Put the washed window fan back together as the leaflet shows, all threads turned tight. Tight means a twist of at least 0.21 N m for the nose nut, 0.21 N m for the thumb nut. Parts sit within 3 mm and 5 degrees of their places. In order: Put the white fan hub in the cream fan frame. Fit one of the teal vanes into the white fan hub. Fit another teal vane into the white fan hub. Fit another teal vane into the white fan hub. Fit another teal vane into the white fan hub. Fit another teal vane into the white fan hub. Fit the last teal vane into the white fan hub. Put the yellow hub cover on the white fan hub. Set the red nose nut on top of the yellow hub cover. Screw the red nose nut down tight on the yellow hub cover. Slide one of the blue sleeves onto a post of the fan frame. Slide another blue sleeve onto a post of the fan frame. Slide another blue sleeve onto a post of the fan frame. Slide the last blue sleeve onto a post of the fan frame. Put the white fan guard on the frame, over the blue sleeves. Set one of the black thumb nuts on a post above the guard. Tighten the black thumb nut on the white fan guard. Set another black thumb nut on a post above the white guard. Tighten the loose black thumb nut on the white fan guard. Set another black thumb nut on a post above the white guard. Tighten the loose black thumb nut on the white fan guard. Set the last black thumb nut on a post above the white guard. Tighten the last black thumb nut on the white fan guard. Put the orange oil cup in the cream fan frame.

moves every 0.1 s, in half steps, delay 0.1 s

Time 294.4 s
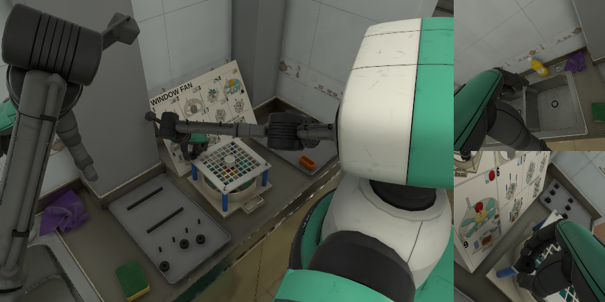C543 R473702461499600500562500578023t514525624i524563625m506564625r490542556l478542551e539640415 L443583334500600501587500451096t515512623i521394624m504394625r487393622l472396602e455591259

R499498498502424499500t501497500i500504500m500503500
R501500498502398499500t500498500e607514558
R503500497500390500500t500499500i500503500m500503500r500499502l500499501
R505498496500388500500t500501500r500499504l501498505
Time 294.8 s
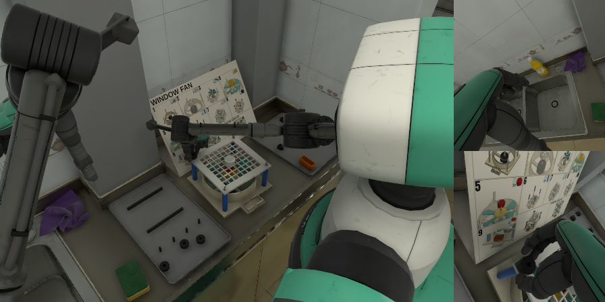C543 R473702461499600501511499599029t515523624i524567625m506567625r490542556l478542551e558642425 L443583334500600501587500451096t515512623i521394624m504394625r487393622l472396602e455591259

R503498497500386500500i500502500l500499503
R501498498501388502500r500499506l501498504
R500498500501392502500l501498503e558460533
R500498500501400502500r500500504l501499503
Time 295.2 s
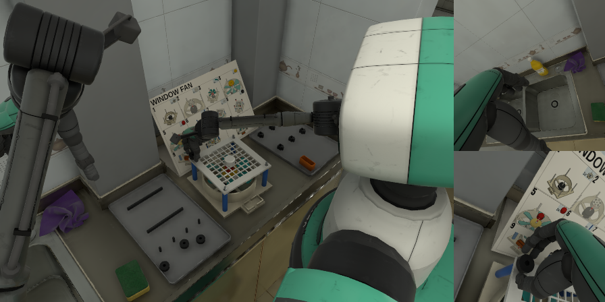C543 R474702460500600500443500582030t515524624i524569625m506569625r490541561l478540555e572639431 L444582334500600501587500451096t515512623i521394624m504394625r487393622l472396602e455591259

R499498504501414502500r500500502e515462521
R499498504501424502500r500500502l500500502
R500496506501428502500
R499498504500428500500
